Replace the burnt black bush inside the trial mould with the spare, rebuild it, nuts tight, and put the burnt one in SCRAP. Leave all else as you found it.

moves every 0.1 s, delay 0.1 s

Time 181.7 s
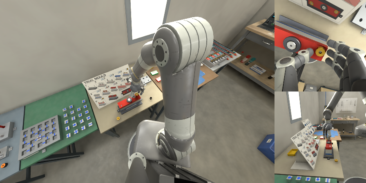C559 R499680355500600500556500583038t500468676i530528678m500530678r470528678e524533301

R500500500500445500500i500501500r500501500
R500500500500445500500i500501500
R500500500500446500500
R500500500500446500500
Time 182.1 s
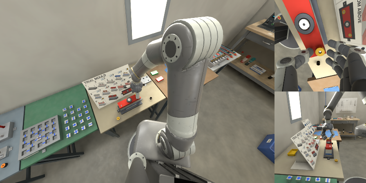C559 R499680355500600501474499597038t500468676i530529678m500530678r470529678e530533304

R500500500500445500500
R500500500500445499500
R501500500500446499500
R500500500499446500500
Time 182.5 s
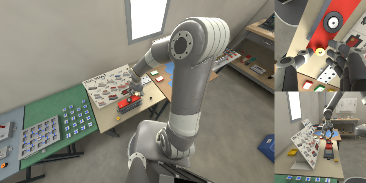C559 R498680355500600501410500544038t500468676i530529678m500530678r470529678e536534306

R500500500499446500500
R500500500500446500500
R500500500500445500500
R500500500500445500500
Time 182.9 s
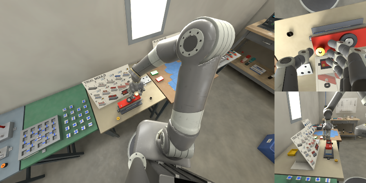C559 R498680355500600500408500462038t500468676i530529678m500530678r470529678e543535310

R501500500500446500500t500505500i500496500m500495500r500496500
R501500500500447500500t500506500i500495500
R500500499500448500500m500495500r500496500
R500500500500448500500t500506500i500495500m500495500r500496500
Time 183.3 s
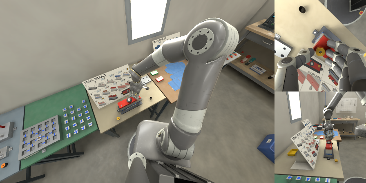C559 R499680355500600500467500406031t500472676i530526678m500526678r470526678e550538313

R500501500500448500500i500495500m500495500r500496500e523513512
R500502500500457500500t500501500m500499500r500496500e524515513
R501502500500471500500t500505499i500499500m500497499r500499500
R500501500500495500500t500511496i500497499m500494498r500497499
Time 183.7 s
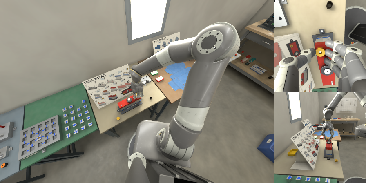C559 R498680355500600500537500407026t500475676i530521678m500524679r470522678e559542318

R499501499500521500500t500515494i500495498m500491497r500495498
R499501499500539500500t500513495i500496498m500492497r500496498
R500500499500548500500i500496499m500490497r500496499e482490492
R500500498500552500500t500511497i500498500r500499500
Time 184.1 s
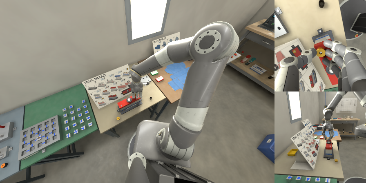C559 R499681355500600500501500400023t500478675i530517676m500524678r470518676e557542317

R499500498500553500500r500499500
R499499499500554500500t500510497
R499500499500555500500t500509497i500501500m500492498r500501500
R498500499500555500500t500507498i500502501m500493499r500502501
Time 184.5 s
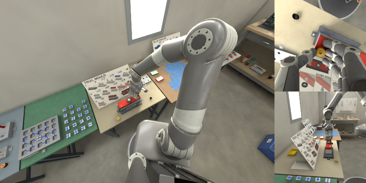C559 R499681355500600500428500431023t500478676i530516676m500524678r470517676e549538314

R498500500500555500500t500506498i500503501
R498500500501556501500t500505499m500494499r500502501
R499500501501556500500t500504498i500502500
R499500501500556500500t500503499m500495499r500502501
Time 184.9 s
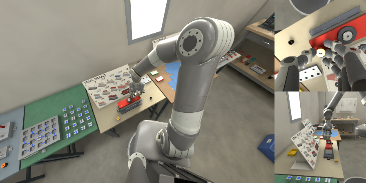C559 R499681355500600500400500509024t500477676i530518677m500524679r470519677e543535310

R499500501500556500500i500502500
R500500501500555500500i500501500m500495498
R500500501500555500500t500506498m500494498
R500500501501555500500t500507498i500499500m500493498r500499499
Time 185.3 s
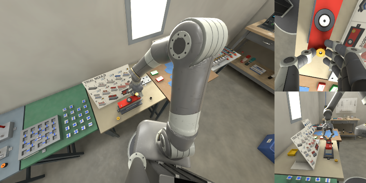C559 R499681355500600500441500581024t500476676i530520677m500524679r470520678e536534307

R500500501501555500500t500508498
R501500501500555500500
R501500501500555500500i500499500
R500500501500555500500
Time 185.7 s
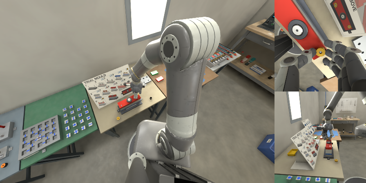C559 R499681355500600500523500597024t500476676i530519677m500524679r470519677e529533304

R500500501501555500500t500507497m500493498
R498500503501556500500t500507498
R499501502500558500500t500506498i500501500m500494498
R501501501500558500500r500501500
